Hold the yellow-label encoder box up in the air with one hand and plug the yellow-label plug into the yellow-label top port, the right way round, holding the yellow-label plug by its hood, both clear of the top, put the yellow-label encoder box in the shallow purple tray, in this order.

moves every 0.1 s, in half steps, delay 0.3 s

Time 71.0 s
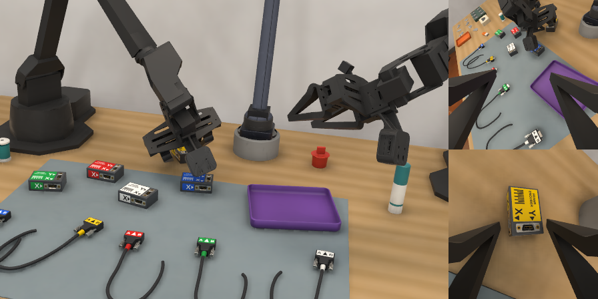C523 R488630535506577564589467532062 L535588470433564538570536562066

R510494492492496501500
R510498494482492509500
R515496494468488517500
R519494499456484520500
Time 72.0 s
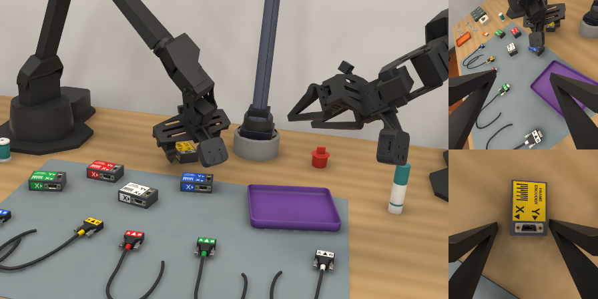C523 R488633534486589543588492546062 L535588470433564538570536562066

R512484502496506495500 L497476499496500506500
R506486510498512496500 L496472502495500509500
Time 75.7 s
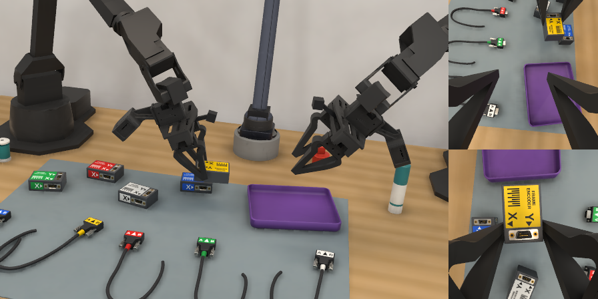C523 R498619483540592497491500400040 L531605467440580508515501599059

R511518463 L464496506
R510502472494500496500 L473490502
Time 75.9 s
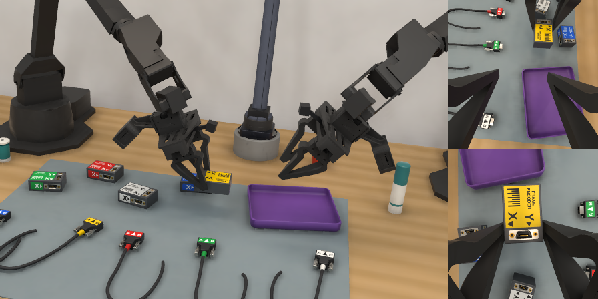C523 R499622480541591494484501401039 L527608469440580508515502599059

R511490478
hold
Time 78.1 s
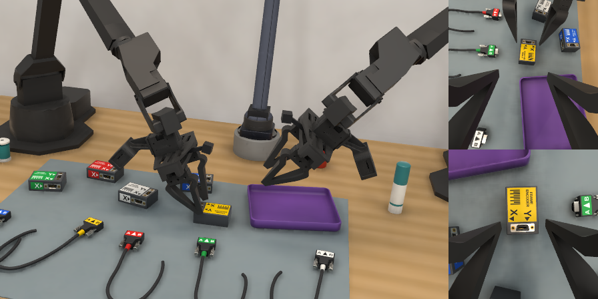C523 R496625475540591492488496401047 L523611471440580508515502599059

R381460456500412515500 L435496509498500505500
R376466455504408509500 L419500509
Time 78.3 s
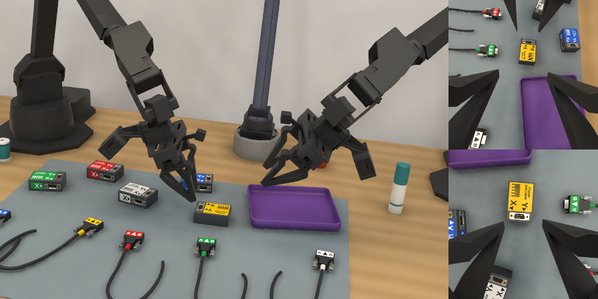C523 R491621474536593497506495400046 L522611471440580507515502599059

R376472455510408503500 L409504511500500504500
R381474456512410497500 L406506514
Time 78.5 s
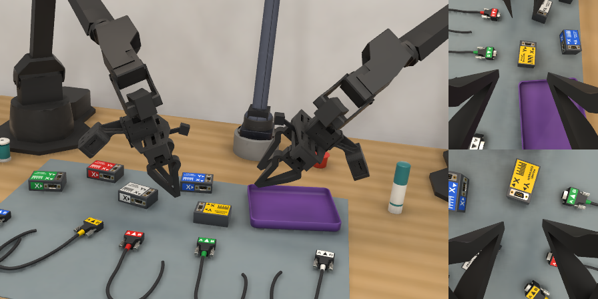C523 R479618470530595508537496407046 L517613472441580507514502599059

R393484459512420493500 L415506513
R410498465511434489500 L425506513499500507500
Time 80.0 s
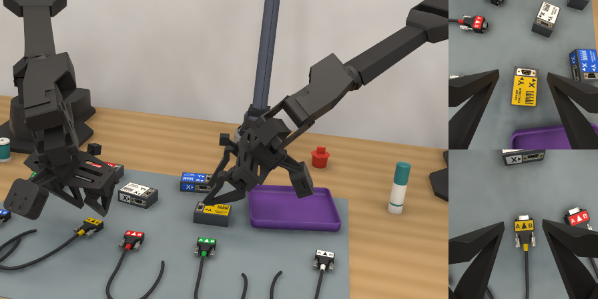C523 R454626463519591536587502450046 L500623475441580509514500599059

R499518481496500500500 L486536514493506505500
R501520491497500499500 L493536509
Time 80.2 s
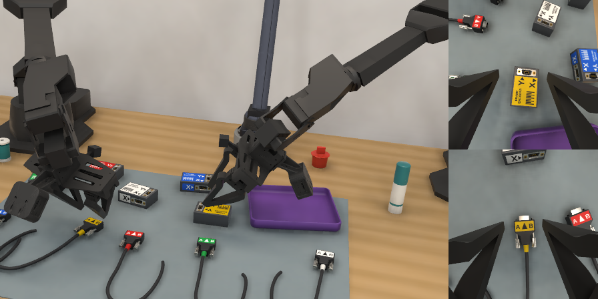C523 R454628463519591537587502451046 L499624476441580508516501599059

R502516495 L497530503
R503510497 L499520498
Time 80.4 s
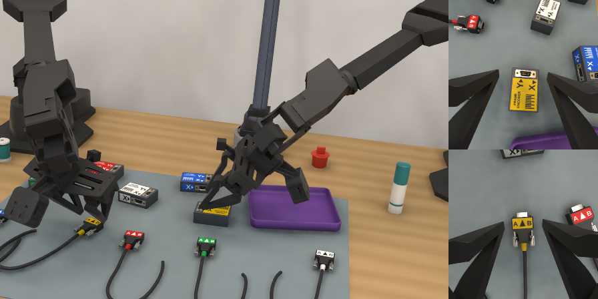C523 R454630462519591537587502451046 L498627477440580508518504598059

R504504498499498498500 L497508497
L497498497
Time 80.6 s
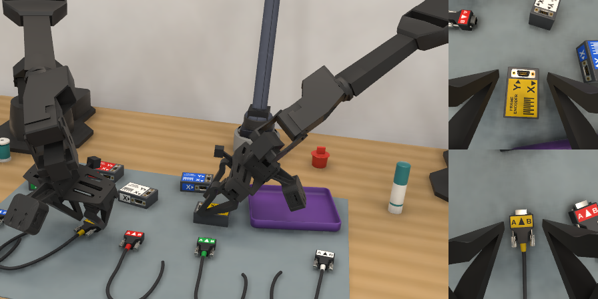C523 R454632461519591537587502451046 L498631478440580508519505598059

hold
hold
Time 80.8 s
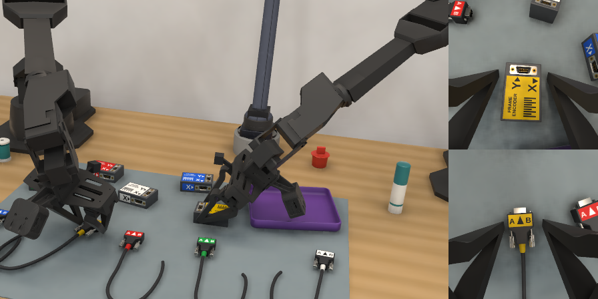C523 R454633461519591536587502451046 L498634478440580508519505598059

R504498498499498498460 L497490497499498503460
R504498498499498498460 L497490497499498503460
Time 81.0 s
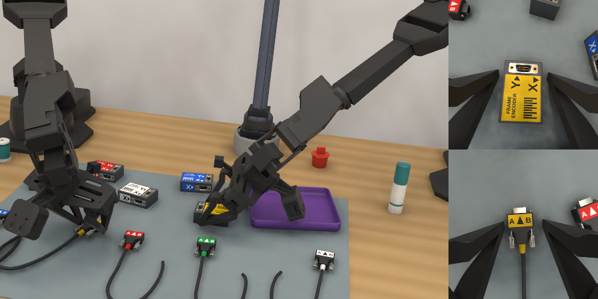C523 R454633461519591536587502451046 L498634478440580508519505598059

R503498497499498498460 L497490497499500503460
R503498497499498498467 L497490497499500503460
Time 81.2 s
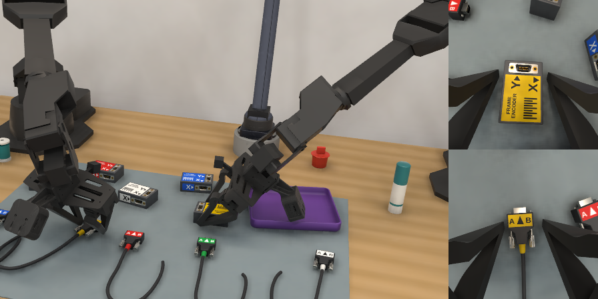C523 R454633461519591536587502451046 L498634478440580508519505598057

L497490497499500503490
L497490497499500503490
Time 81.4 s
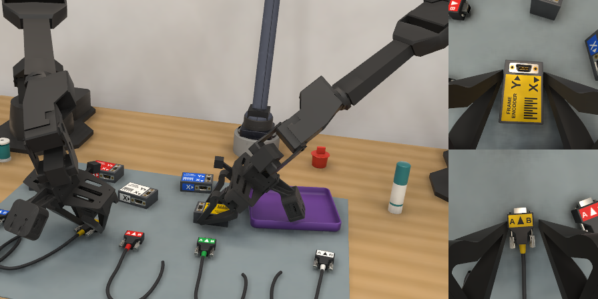C523 R454633461519591537587502451029 L498634478440580508519505598040

R505494496497500499500 L497484497499500503490
R504474490496500500500 L493462492498498505500
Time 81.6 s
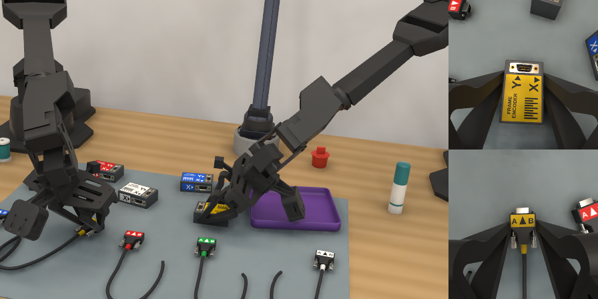C523 R454633461519591537587502451028 L498634478440580508519505598040

R507450486493500499500 L490434487499498507500
R514424486489498494500 L493406483
R523402488485492489500 L495378478502500510500
R538392493478480479500 L503356471510502513500
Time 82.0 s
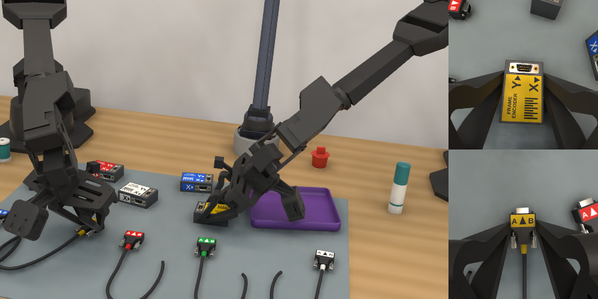C523 R453633462519591538587502451028 L498634478441580508519504598040

R553396498472468468500 L516352465519504514500
R566406499466458458500 L534364460528506515500
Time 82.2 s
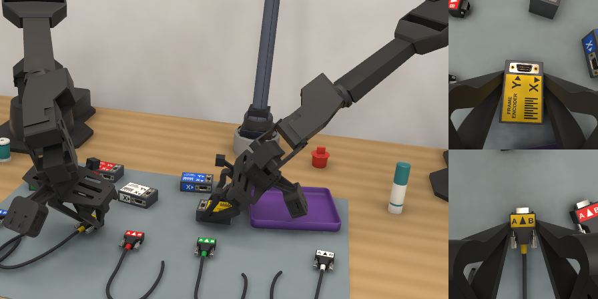C523 R454629461520591537587501451028 L499631478442581509519503598040

R575412498460452454500 L544374459532508520500
R577418499456450451500 L545376458533510528500
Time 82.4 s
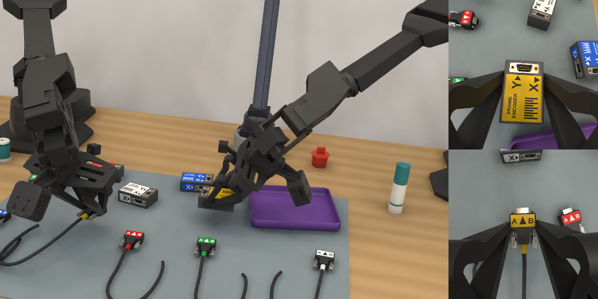C523 R457623461523591534591493458028 L501623476441580514521498598040

R580420500454450452500 L543380461532510532500
R581420502453450452500 L536394470526508533500
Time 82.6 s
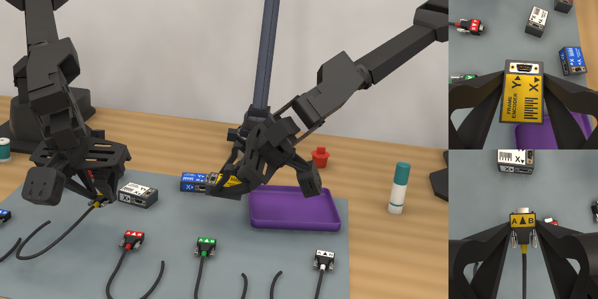C523 R462618461530591530593479471028 L505617474441577523523489597040

R581418502451452453500 L527414481519506527500
R581416504447454455500 L512432493510504520500
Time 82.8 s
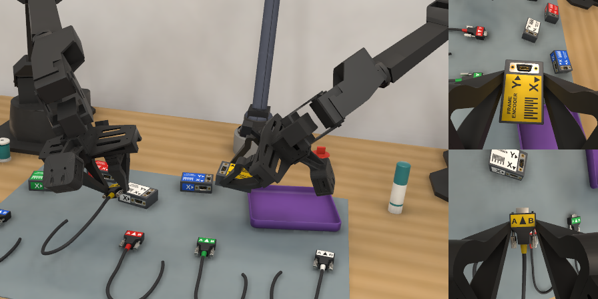C523 R467614461537589525593465488028 L509610470437571532527482595040

R581416504445456455500
R580414506444456458500 L499456503498502512500
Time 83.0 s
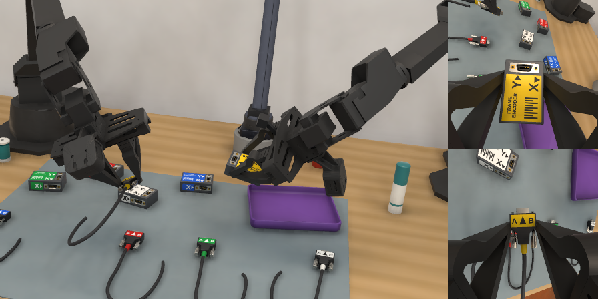C523 R473610461545587520588453506028 L512606468433564538530477593040

R581414508444458458500 L497458503
R583412507443460461500
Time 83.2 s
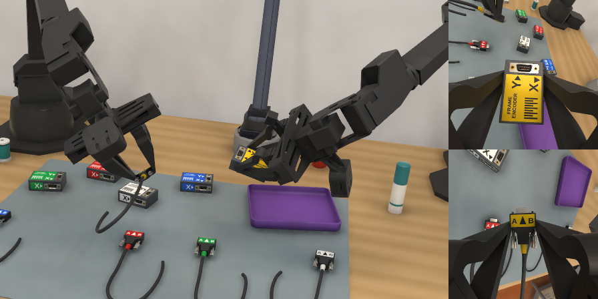C523 R479606461552584515580445523028 L512605468432562540531475592040

R583412507441464461500 L498460501
R582410506440466464500
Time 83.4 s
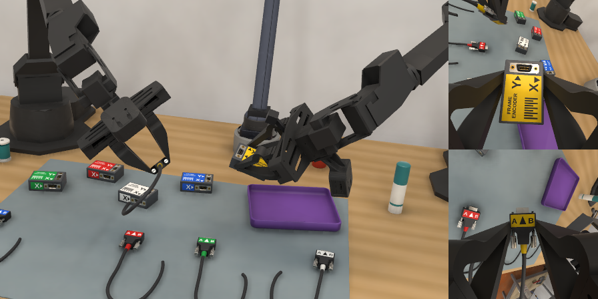C523 R485602462559580511571442541028 L512605468432561541532475591040

R580408506438468465500
R579404503439470466500
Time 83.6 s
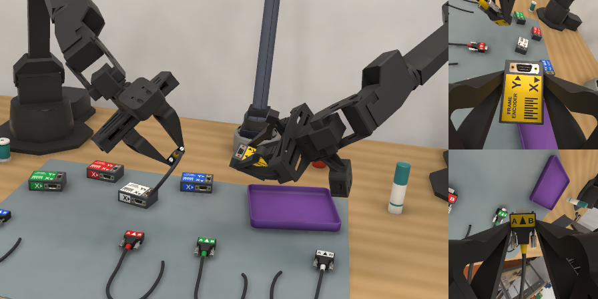C523 R491598462566575506560443556028 L512604468432561541532475591040

R580404500440474468500
R577424499448480474500
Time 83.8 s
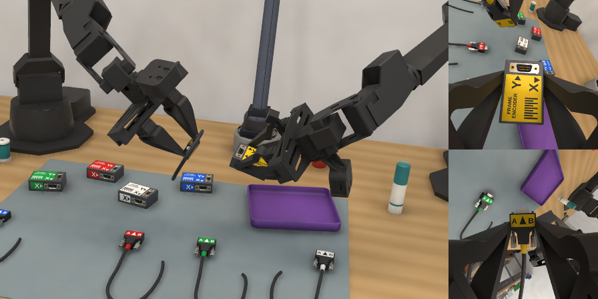C523 R497594462572570502549448570028 L512604468432561541532475591040

R576446497459484478500
R569468496472490483500
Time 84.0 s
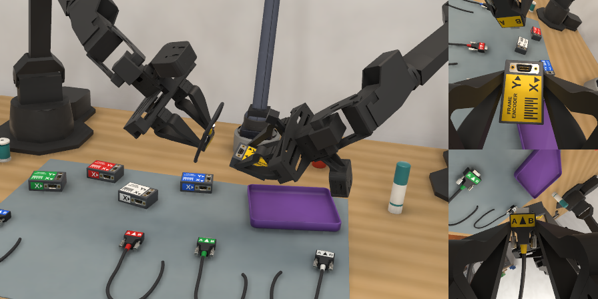C523 R503590462576564498539456581028 L512604468432561541532475591040

R561488495
R546494496493500492500 L495462498497500508500
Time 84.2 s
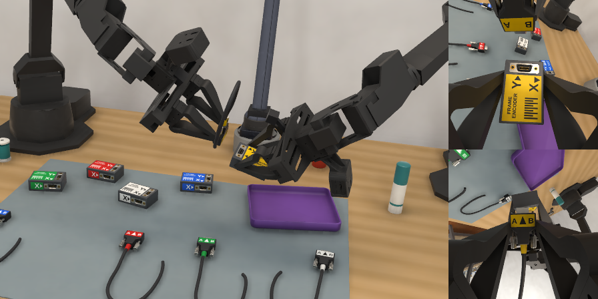C523 R508587462580560495533464587028 L512604468432561541532475591040

R533486497 L495464498
R523478497
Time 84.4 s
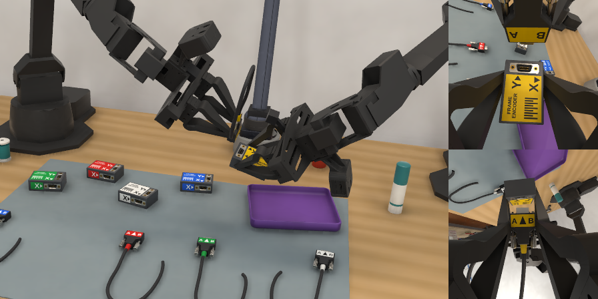C523 R513588462581558494530467590028 L512604468432561541532475591040

L494466496
hold
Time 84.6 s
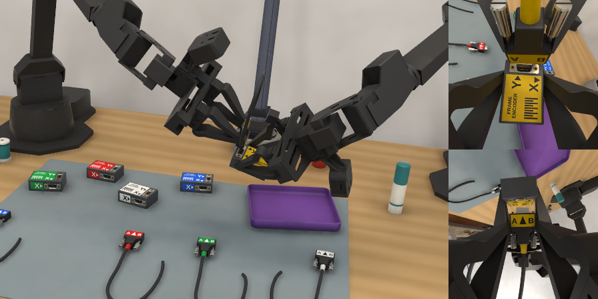C523 R515589462582557493530467589028 L512604468432561541532475591040

hold
R506476500495498498500 L494466496499498507500
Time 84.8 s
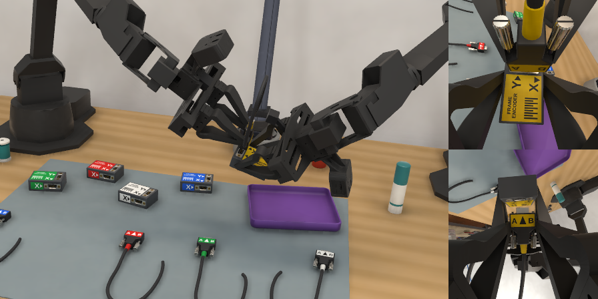C523 R516589462582557493530467590028 L512604468432561541532475591040

R504480500491496499500 L495468498500496504500
R503482501490494502500 L497468497502496504500
R501482502490494502500
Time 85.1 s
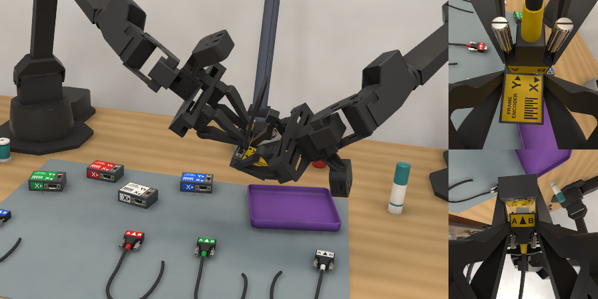C523 R516589462581558493530468590028 L512604468432561541532475591040

hold
R504478500493496499500
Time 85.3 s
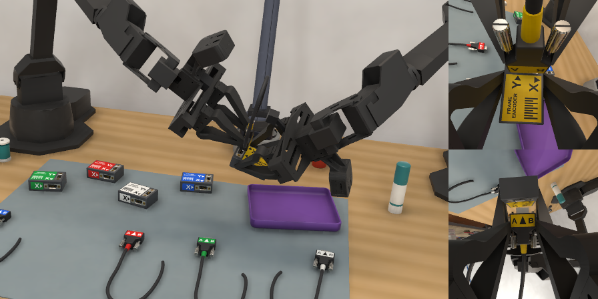C523 R515590462581558493530469590028 L512604468432561541531473591040

hold
hold
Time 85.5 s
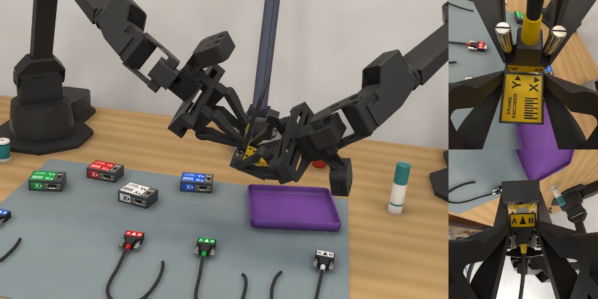C523 R515591462580560494529470591028 L512604468432561541531473591040

R506476500495498498500 L494468496498498505500
R504478498495500498500 L494466496499498507500
R504478498496500500500 L491466495
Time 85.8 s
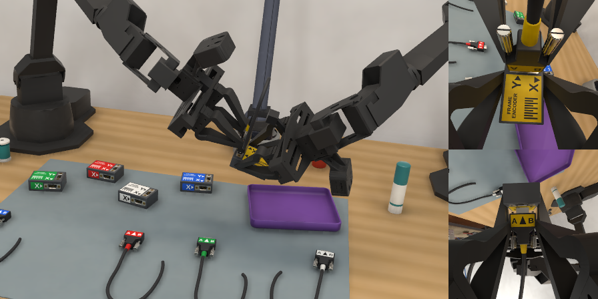C523 R515591462580560494529470591028 L512604468432561541531473591040

R504480500497500499500 L490464496496498510500
R504480500497498499500
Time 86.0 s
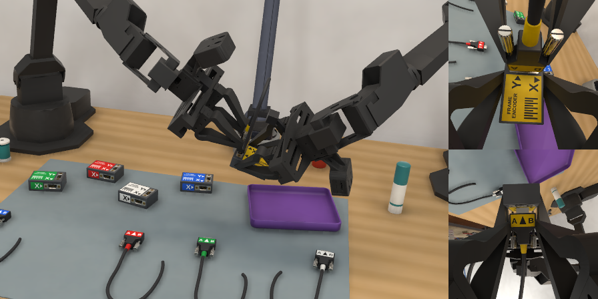C523 R515591463579561494529471591028 L513604468432561541530472591040

R504478500
hold
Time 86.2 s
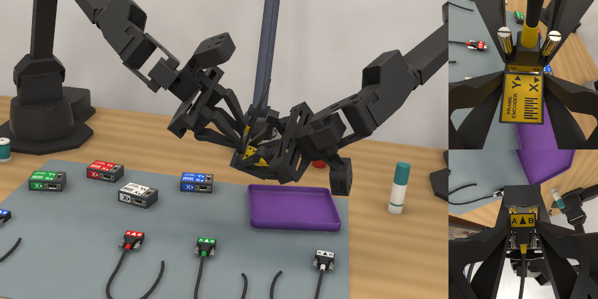C523 R515591463579561494529471591028 L512604469432561541530472591040

hold
R506482500 L495466493
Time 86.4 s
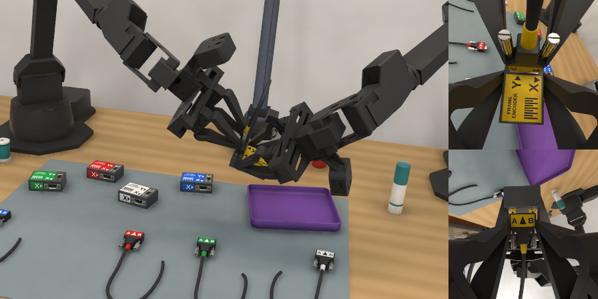C523 R514591463579562494529471591028 L512604468432561541531473591040

R504484500497500499500 L497466493497500508500
R503486501 L499466492
R503488501498498501500 L501466491
R500488500 L500466489
hold
R501488497497500499500
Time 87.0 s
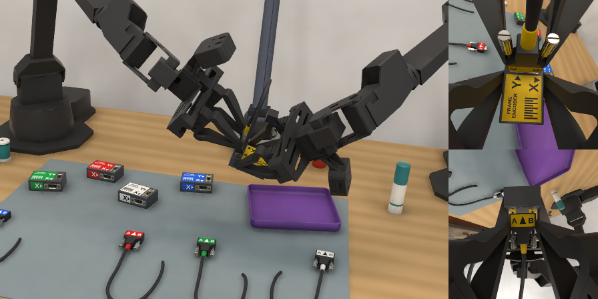C523 R514591463578562495529471591028 L512604469432561541531473591040

hold
hold
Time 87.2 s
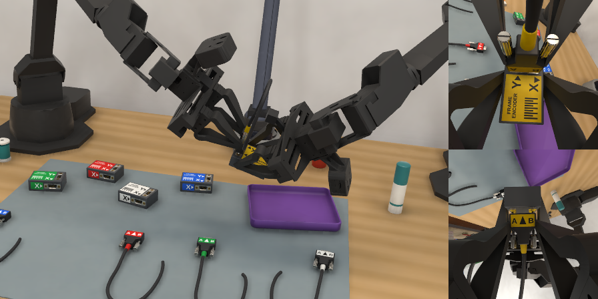C523 R514591463578562495528471592028 L512604469432561541532473591040

R503498507498498501500 L497458477496496510500
R504510520500496504500 L496448469494492513500
R504522526501494508500 L494438464495490515500
R504534535503490512500 L492426458496488517500
R502546542504488516500 L492416454496486521500
R502554547507488517500 L492406447496484523500
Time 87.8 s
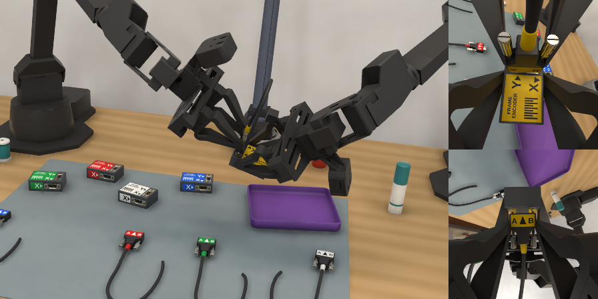C523 R514592463578562495529472592028 L512604469432561541532474591040

R502556547 L491404445
R505548543 L493408447
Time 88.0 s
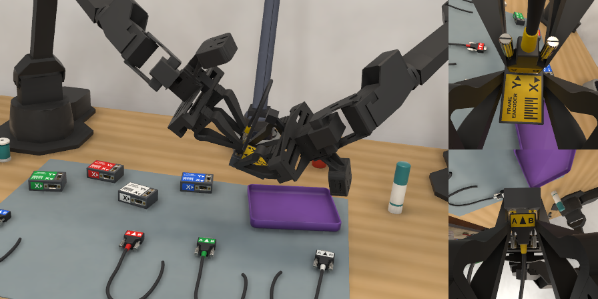C523 R514592463577563495529473592028 L512604469432561541531474591040

R508530531503492507500 L495426457494488517500
R511508517501498502500 L496446469494494513500
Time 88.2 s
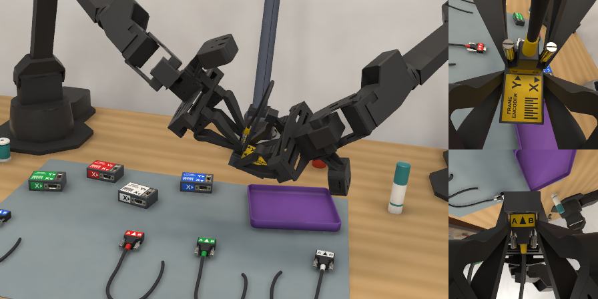C523 R514593464577564495529473592028 L512604469432560541531473591040

R513486506498502496500 L500464485496498506500
R513466495496504491500 L501480497496502502500
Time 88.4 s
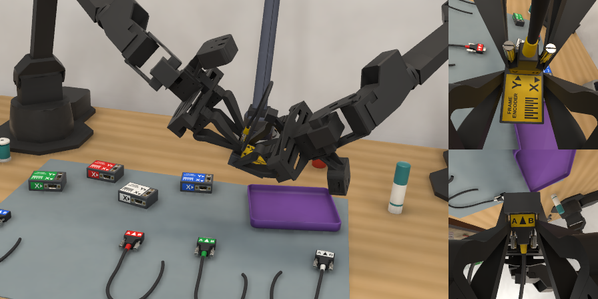C523 R514593464577564495529473592028 L512604469432560541532473591039

R512462493496504491500 L501484502
hold
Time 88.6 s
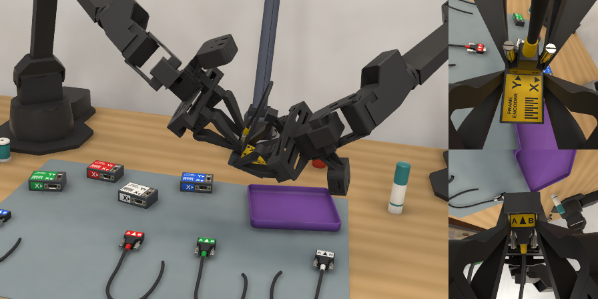C523 R514593464577564494530474592028 L512604469432560541532473591039

R508468493497504493500 L497476499
R506476493498502494500 L498472494496500506500
